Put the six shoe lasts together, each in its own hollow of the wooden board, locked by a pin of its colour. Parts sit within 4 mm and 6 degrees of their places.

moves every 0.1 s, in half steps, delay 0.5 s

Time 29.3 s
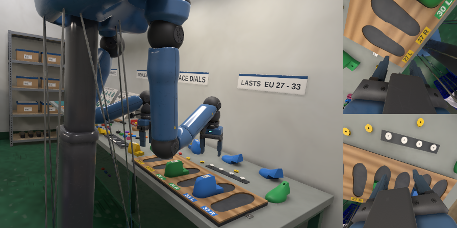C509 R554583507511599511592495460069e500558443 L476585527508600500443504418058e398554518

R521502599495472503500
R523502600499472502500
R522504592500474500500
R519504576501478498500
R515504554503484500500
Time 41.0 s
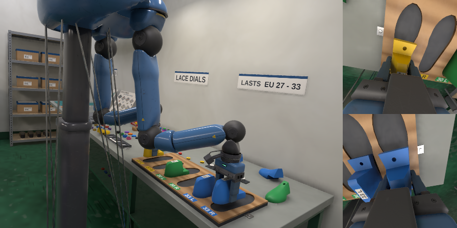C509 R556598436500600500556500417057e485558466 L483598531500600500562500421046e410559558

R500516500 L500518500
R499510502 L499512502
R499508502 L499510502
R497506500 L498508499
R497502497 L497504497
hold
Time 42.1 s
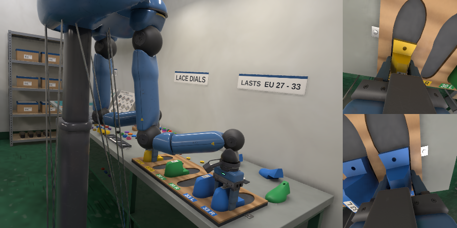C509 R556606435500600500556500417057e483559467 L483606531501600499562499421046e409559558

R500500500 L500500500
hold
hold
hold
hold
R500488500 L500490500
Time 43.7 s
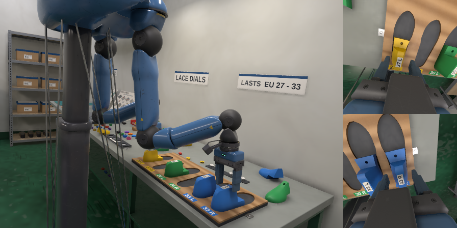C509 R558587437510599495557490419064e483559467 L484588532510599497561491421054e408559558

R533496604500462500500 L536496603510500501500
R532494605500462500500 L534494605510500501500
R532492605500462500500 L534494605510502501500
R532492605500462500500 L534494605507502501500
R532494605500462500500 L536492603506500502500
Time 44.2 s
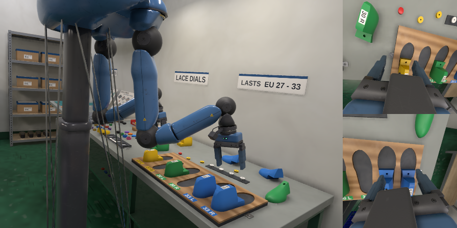C509 R566579462520598497578482440086e482559470 L493580556521598499559486421073e409559558

R532492605499464502500 L536492603507500504500
R530492604497464503500 L534492602507500504500
R531492602497462503500 L534492602503500505500
R530492601496462505500 L533492601502502507500
R528492600496464507500 L533492601501502508500
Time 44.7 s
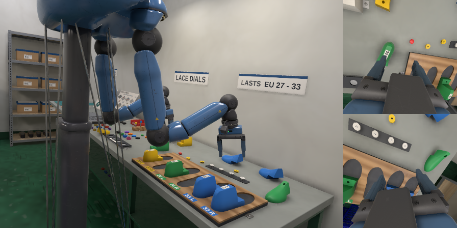C509 R574578491520598503594482472086e492557474 L503578585521598505558492419073e422558560

R525492597495466509500 L533494601498502512500
R526494593492466512500 L531494600496502515500
R525494589491468514500 L530494598493500518500
R523494587492468512500 L531494597491500516500
R526496590495466509500 L532494598494502510500
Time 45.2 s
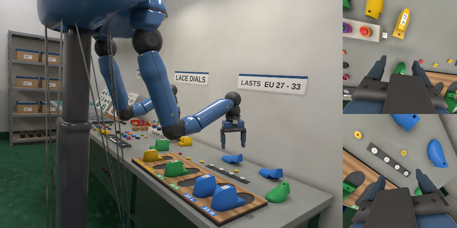C509 R583576519514599505599485507086e507552484 L512576613515599508557497418073e438554572

R525496589498468506500 L531494594496502505500
R523496582499470502500 L527496583
R518496565500476500500 L521496565
R512496542501484498500 L515498541
R506498521501492498500 L509498521503502500500
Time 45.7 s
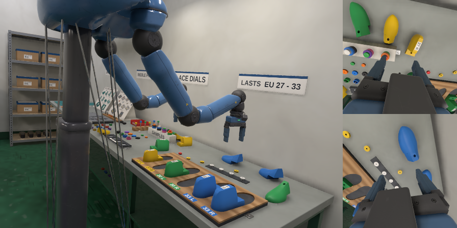C509 R590574545502600500592498539086e523539501 L521575640501600501557500418073e457539591

R503500505
hold
L501500498
hold
hold
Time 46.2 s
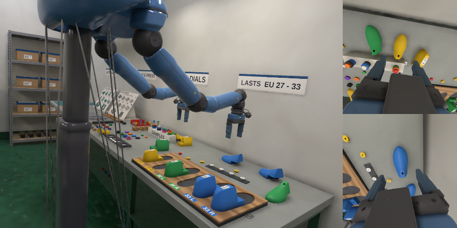C509 R595574562500600499581501558086e531524514 L526574658500600499556500417073e466522606

R500504500 L500504500
R500516500e500518500 L498518499e500518500
R498532499e500536500 L498534499e500536500
R498546499e498546499 L498546499e500544500
R502548501e498542499 L502548501e500540500
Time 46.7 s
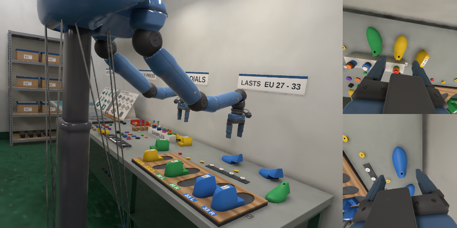C509 R595574563500600499581500559086e532523514 L527574659500600500555500417073e467521606

R500546500e500542500 L500546500e500540500
R500536500e500542500 L498536499e500540500
R498520499e500534500 L498520499e502534501
hold
hold
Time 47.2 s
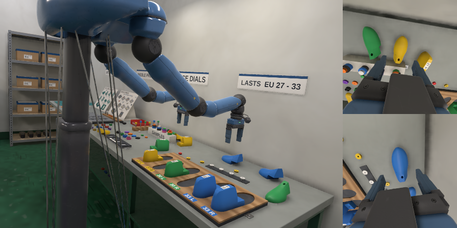C509 R595582563500600500581500559086e532530514 L527582658500600500555500417073e467527606

hold
hold
hold
R500528500500498500500 L500528500498500499500
R502558501 L503558500
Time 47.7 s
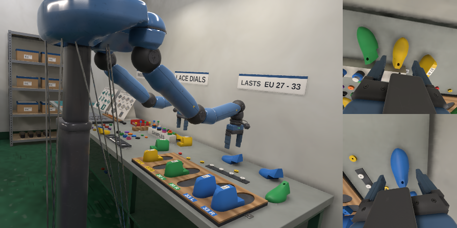C509 R595589563500600500581500559086e532539514 L527589659500600500555500417073e467536606

R500578500502498501500 L503580500
R500582500 L503582500
R500562500 L500562500
R500530500 L500532500
R498512499 L498512499
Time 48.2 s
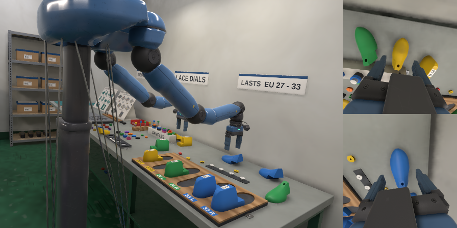C509 R595593563500600499580500559086e532539514 L527593658500600500555500417073e467536606

R498506499 L498506499
hold
hold
hold
R500500500500500500460 L500500500500500500460
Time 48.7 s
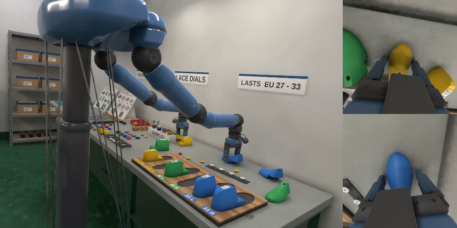C509 R595609563500600500580500560086e532538515 L527609659500600500555500417073e468533607

R500500500500500500460 L500500500500500500460
R500500500500500500460 L498498499500500500460
L498498499500500500460
R500498500500500500460 L500500500500500500460
R500498500500500500490 L500500500500500500490
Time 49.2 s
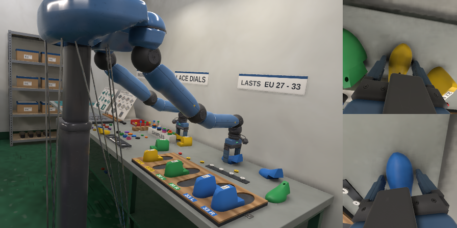C509 R595609563500600500580500560086e532538515 L527610659500600500555500417073e468533607

R500498500500500500490 L500500500500500500490
R500498500500500500490 L500500500500500500490
hold
hold
hold
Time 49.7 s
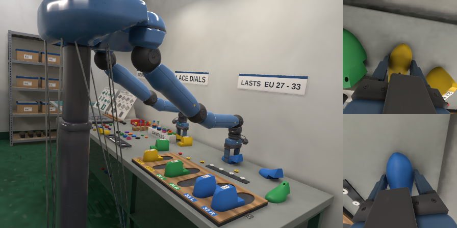C509 R595609563500600500580500560073e533537515 L527610658500600500555500417059e468533608

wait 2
R498494499 L498496499
R498484499e498490499 L498484499e498488499
R498468499e500468500 L500468500e500466500
R500452500e500458500 L500452500e500458500
R498442499e497464497 L497444497e497466497
R498448499e497464497 L498450499e497466497
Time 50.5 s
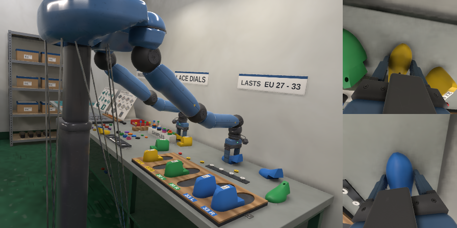C509 R595609563500600500580500560073e533537515 L527610658500600500555499417059e469532608

R498460499e498462499 L498460499e500462500
R498464499e500460500 L500462500e500460500
R500462500e500460500 L500462500e500460500
R500460500e500462500 L498460499e500462500
R498458499e500462500 L498460499e500462500
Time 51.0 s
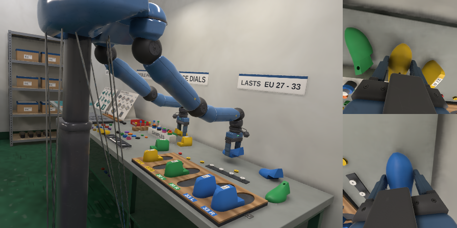C509 R595598563500600500580500560073e532530514 L527599658500600500555500417059e468526607

R498464499e500460500 L498464499e502458501
R498478499e502462501 L498478499e503458503
hold
hold
hold
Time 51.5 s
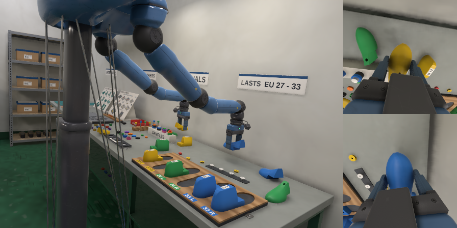C509 R595588563500600500580500560073e532519514 L528588659500600500555500417059e468515607

hold
hold
R494496482500508500500 L494496482
R485496461500520500500 L490496463
R476496435500532500500 L485498435
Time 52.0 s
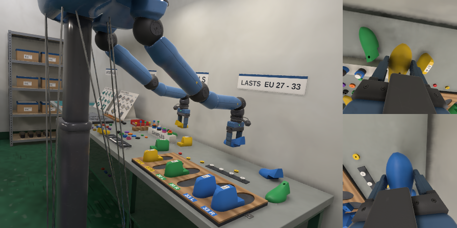C509 R595585563500600500580500560073e533513515 L527585658500600500555500417059e468508608

R472494416498540499500 L480494415500498500500
R466494403498544499500 L475494403
R465492399500548500500 L476492398
R463490398500550500500 L476494396
R463490398500550500500 L476494398
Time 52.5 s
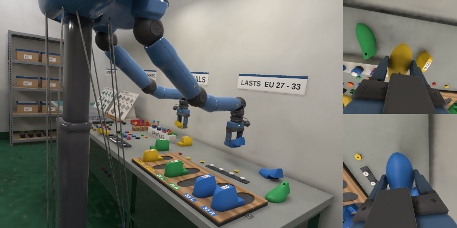C509 R593584557500600500586500551073e530518511 L526585653500600500556500417059e466514604

R465490399500550500500 L476494398500498500500
R465490399499550502500 L477492397
R466490398500550500500 L477492397
R466490398500552497500 L477492397
R466490398501550496500 L477492397
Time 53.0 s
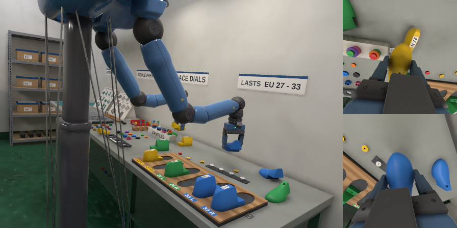C509 R584583531501600500600499509073e516536494 L520583626500600500556500417059e454533585

R467490399502550494500 L479490398498498499500
R467494399502550494500 L479492398500498497500
R466500398501550496500 L479494398500498494500
R466516403499548504500 L479494398500498494500
R469536413498542512500 L479494398500500494500
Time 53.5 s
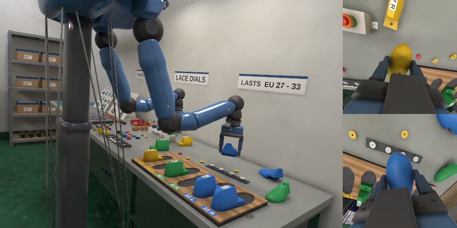C509 R574580503502600501592498462073e502544480 L513581598501600501557500418059e442543571

R479558441498528509500 L479496398498500496500
R492572475 L479502398
R500560497499502502500 L478520405498500506500
R500536503 L479540417498500512500
R500516503 L487558444498498509500
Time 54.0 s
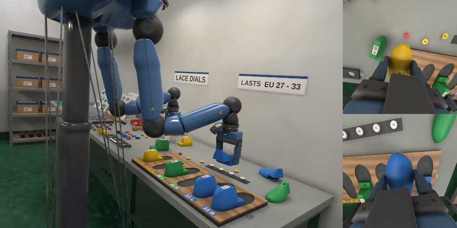C509 R565582476504600501566498425073e488548471 L507579570505600501558498419059e431547561

R500506500 L495570478
L500560497
L500538503
L500518500
hold
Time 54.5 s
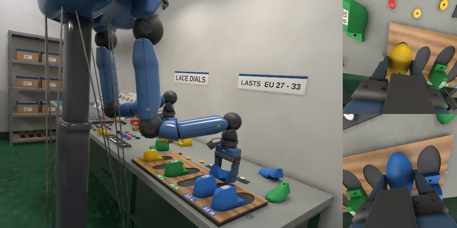C509 R563596470500600500559500419073e484549470 L501585545501600501559500419059e425548556

L500498500
hold
hold
R494520498 L494522495
R490538494 L489542491
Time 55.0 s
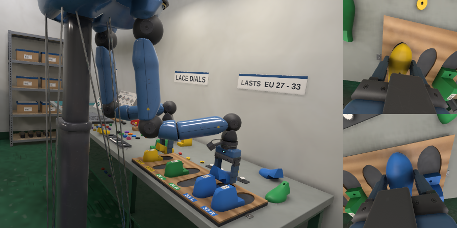C509 R563597470500600500559500419073e484549470 L501597544500600500559500419059e422548556

R491534492 L491536495500502500500
R495520496 L497520497
R498512499 L498514499
R500510500 L500510500
R500506500 L500506500
R502502501 L500504500
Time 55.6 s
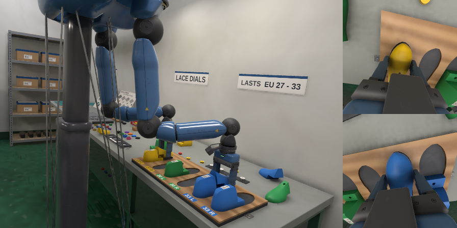C509 R562602470500600500559500419073e482549470 L500603543500600500559500419059e421549556

R502500501
hold
hold
R498500499501500498510 L500500500500500500510
R498500499501500498508 L500500500500500500508
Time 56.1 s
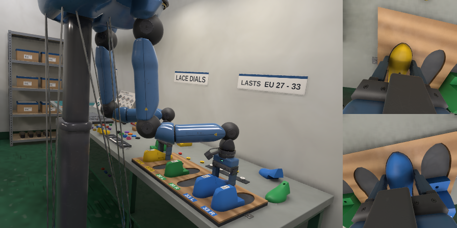C509 R562606469500600500559500419073e482549470 L500606542500600500559500419059e421549556

hold
hold
hold
hold
R500490500 L499490502
R500472500 L499472502
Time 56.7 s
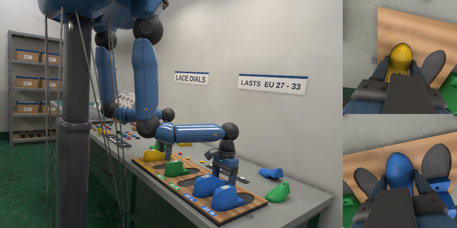C509 R562606469501600501559500419073e481549470 L500606542500600500559500419059e421549556

R500444500 L500446500
R499414502 L500418500
R493406515500490497500 L496406515500500497500
R481418539500474494500 L488416539500500494500
R466442565499456492500 L476442566501498493500
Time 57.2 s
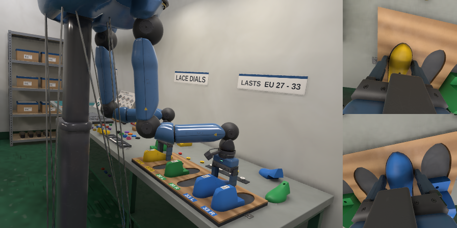C509 R562605469501600500559500419081e481549470 L500605543500600500559500419067e421549556

R452470585498444493500 L465468588502498494500
R446490595498438496483 L460488600504500495461
R444498597500434500500 L460498603
R444502597499434502500 L462504601503500503500
R447506597499434502500 L462504601
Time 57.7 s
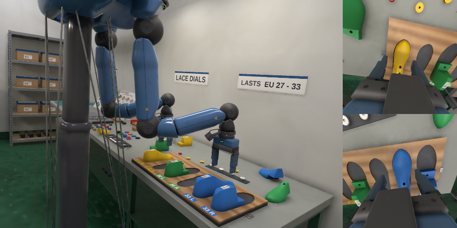C509 R560585473504600500566498425081e481549471 L499585546503600500558498419067e421549556

R446508595500434503500 L460506603503500503500
R444506597500434503500 L460506603503500503500
R444504597499436502500 L459506601
R444506597499436502500 L459504601
R444506597499434502500 L460506603
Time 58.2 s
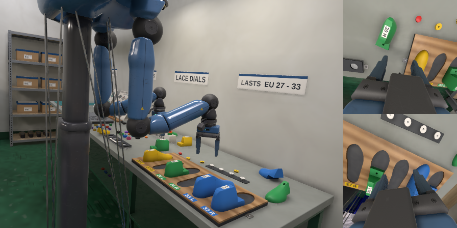C509 R546581498507600501596494473064e472549470 L488581572506600501559497419059e411549558

R444506597499434502500 L462506604503500500500
R444506597497434503500 L462506604
R444506597497434503500 L462506604504498498500
R446504595497436503500 L460506603
R444504597497436503500 L460506603504500498500
